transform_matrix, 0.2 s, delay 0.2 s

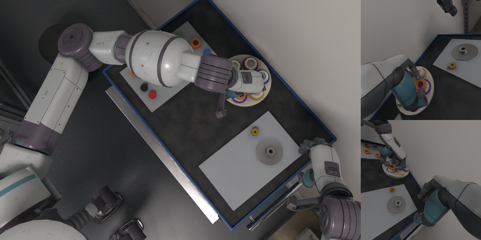R 770 -225 155, 1 0 -100, 82 57 1, 46, tips 21 25 153, 34 92 155, 9 91 155. L 794 50 64, -2 4 -100, -89 45 4, 15, tips 25 -32 134, 27 -81 136, 8 -55 79. Base. Camera 486 -25 1042, 10 13 -99, 77 -63 0
right matrix: -0.575 0.818 0.008 0.770 0.818 0.575 0.005 -0.225 -0.001 0.009 -1.000 0.155; gripper: 0.046; thumb: 0.021 0.025 0.153; index: 0.034 0.092 0.155; middle: 0.009 0.091 0.155
left matrix: -0.450 -0.893 -0.020 0.794 -0.893 0.449 0.042 0.050 -0.028 0.036 -0.999 0.064; gripper: 0.015; thumb: 0.025 -0.032 0.134; index: 0.027 -0.081 0.136; middle: 0.008 -0.055 0.079
base: 0.000 0.000 0.000

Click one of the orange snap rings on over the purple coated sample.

right gripper: 0.047; thumb: 0.021 0.024 0.153
left matrix: -0.450 -0.892 -0.052 0.794 -0.892 0.451 -0.021 0.050 0.043 0.037 -0.998 0.058; gripper: 0.000; thumb: 0.026 -0.051 0.126; index: 0.030 -0.062 0.126
